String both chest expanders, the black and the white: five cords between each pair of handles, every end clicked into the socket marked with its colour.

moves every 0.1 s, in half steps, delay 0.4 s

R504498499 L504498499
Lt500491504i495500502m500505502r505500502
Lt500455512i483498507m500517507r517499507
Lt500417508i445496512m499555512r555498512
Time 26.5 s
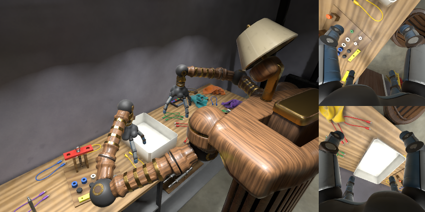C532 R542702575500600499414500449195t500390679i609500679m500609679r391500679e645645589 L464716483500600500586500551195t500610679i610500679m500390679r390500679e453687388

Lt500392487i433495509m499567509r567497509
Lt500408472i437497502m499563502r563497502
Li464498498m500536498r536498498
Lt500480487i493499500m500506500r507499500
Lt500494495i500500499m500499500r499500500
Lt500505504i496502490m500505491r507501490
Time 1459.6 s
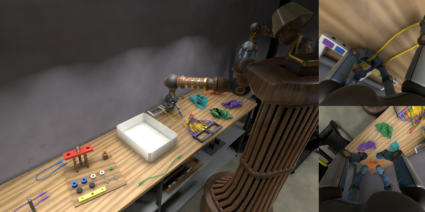C532 R694654695499600500422500562044t500468678i531500679m500531678r468500679e795607680 L540781685498600497568499427163t500648655i513503676m500466632r484503677e532661595

hold
L498498502
L496498503
L495498505
hold
L498496502
hold
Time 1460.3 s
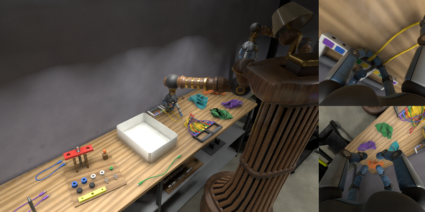C532 R694654695499600500422500562044t500468678i531500679m500531678r468500679e795607680 L540781685498600497568499427163t500648655i513503676m500466632r484503677e532661595

hold
hold
hold
hold
hold
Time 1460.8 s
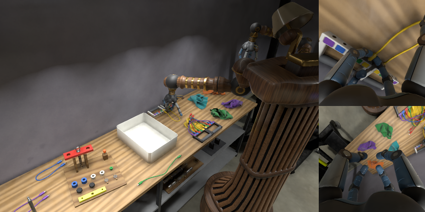C532 R694654695499600500422500562044t500468678i531500679m500531678r468500679e795607680 L539781685498600497568499427163t500648655i513504676m500466632r484503677e532661595

L502496500
L504496497
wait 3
Li508500500r495500500
Lr492500500
Li508500500r492500500
L502498498i507500501r496500501
Li501499502r503499501
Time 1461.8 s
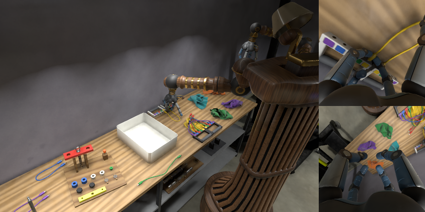C532 R694654695499600500422500562044t500468678i531500679m500531678r468500679e795607680 L540781685498600497568499427163t500648655i513502676m500466632r484502677e532661595

Li497498501r506498500
Li494498500r506498501
Li496499501
hold
hold
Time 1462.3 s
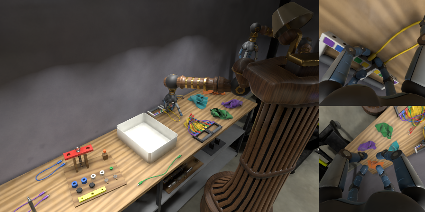C532 R694655695499600500422500562044t500468678i531500679m500531678r468500679e795607680 L539781685498600497568500427163t500648655i522502676m500466632r477502678e532661595

L507496493i500500501
L512496488
L516498484
L517498481e497496496
L512498486504498497500e495498491
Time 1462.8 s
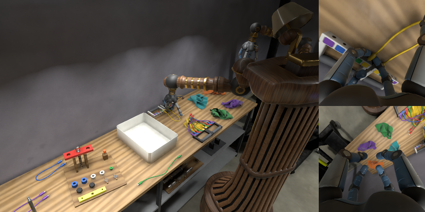C532 R694654695499600500422500562044t500468678i531500679m500531678r468500679e795607680 L539781685498600497568500427163t500648655i517500678m500466632r482500679e532661595

L509498493505496495500
L505498495503496495500
hold
hold
L502498500
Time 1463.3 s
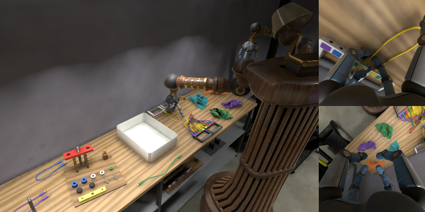C532 R694655695499600500422500562044t500468678i531500679m500531678r468500679e795607680 L543781681498600498569500427163t500648655i518500679m500466632r483500679e530660592

hold
hold
hold
L502498498
hold
hold
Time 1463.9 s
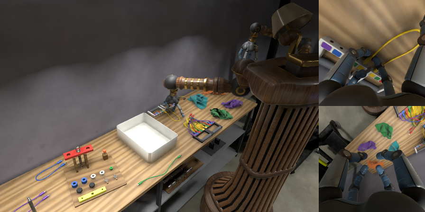C532 R694654695499600500422500562044t500468678i531500679m500531678r468500679e795607679 L543781681500600500570500428163t500648655i517500679m500466632r483500679e530660590

L502498498i491500498r509500498
hold
Li490500497r510500497
Li493500497r507500497
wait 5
L498498502
L497500505
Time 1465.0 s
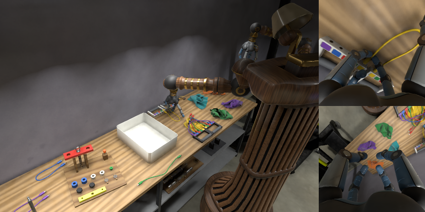C532 R694654695499600500422500562044t500468678i531500679m500531678r468500679e795607679 L543781681500600500570500428163t500648655i512500679m500466632r488500679e530660590

L495500505i489499494r511499495
L495498505i486496493r514497493
Li486493492r515494491
L496498503i485490491r517492490
Li483488490r517489490
Li483488489r517488489
Li483493490r517493490
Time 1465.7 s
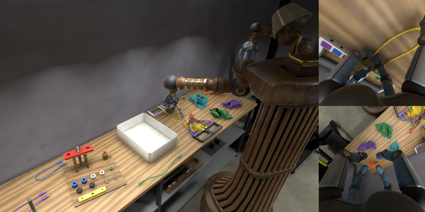C532 R694654695499600500422500562044t500468678i531500679m500531678r468500679e795607679 L542782682500600500570499428163t500648655i512503679m500466632r489503679e530661591

Li483497490r517497490
hold
hold
hold
Li484494490
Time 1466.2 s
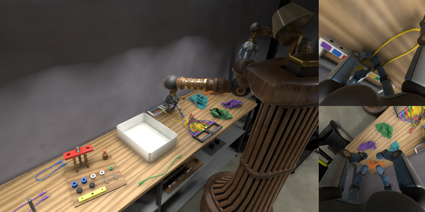C532 R694654695499600500422500562044t500468678i531500679m500531678r468500679e795607680 L543782682501600499570499428163t500648655i512500679m500466632r489499679e530661591

Lr516495490
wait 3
L490498503
L485498506
L485496508
L486498512
L484498515
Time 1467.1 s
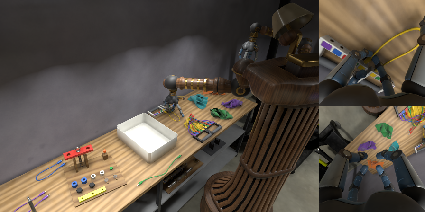C532 R694654695499600500422500562044t500468678i531500679m500531678r468500679e795607680 L542782682501600499570499428163t500648655i511502679m500466632r489502679e530661591

L484498513
hold
hold
L491498507
hold
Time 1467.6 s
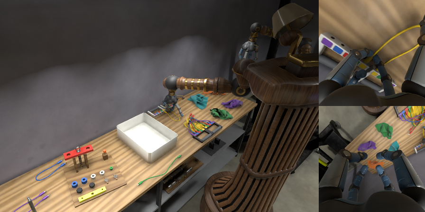C532 R694654695499600500422500562044t500468678i531500679m500531678r468500679e795607680 L540782683501600499570499428163t500648655i512506679m500466632r489505679e531662592

hold
L487498508
L483498509
L483498511
L486498512
L484498513
L481498511
L483498511
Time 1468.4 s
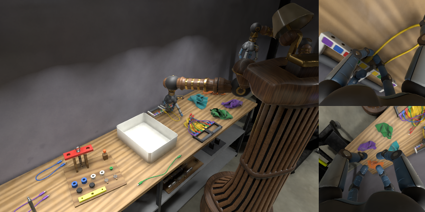C532 R694654695499600500422500562044t500468678i531500679m500531678r468500679e795607680 L540782684501600499570498428163t500648655i512507679m500466632r489507679e531662592

hold
hold
L485498508
L483496511
L484496513
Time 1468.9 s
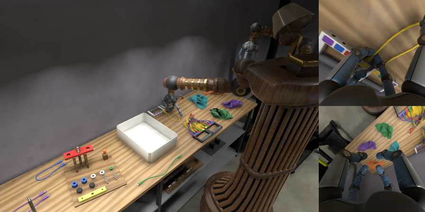C532 R694654695499600500422500562044t500468678i531500679m500531678r468500679e795607680 L539782684501600499570498428163t500648655i512510678m500466632r489508679e531663593

L484496515
L484498513
L481498509
L481498509
L483498511
hold
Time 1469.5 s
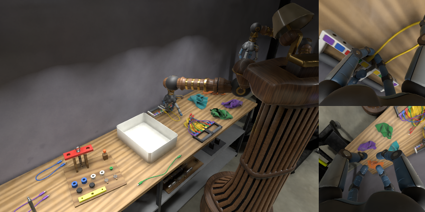C532 R694654695499600500422500562044t500468678i531500679m500531678r468500679e795607680 L539782685501600499570498428163t500648655i512511679m500466632r488510679e532663593

hold
L494498501e501492504
L505498493
L513498490
L514498488
L511498492
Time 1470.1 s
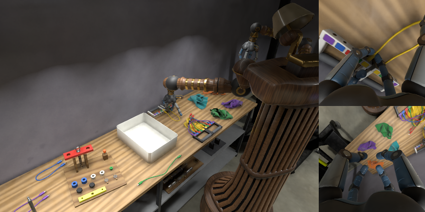C532 R694654695499600500422500562044t500468678i531500679m500531678r468500679e795607680 L539782685501600499570498428163t500648655i513511679m500466632r488510679e532663593

hold
hold
hold
Li503500500r494500500
Li506500500r492500501
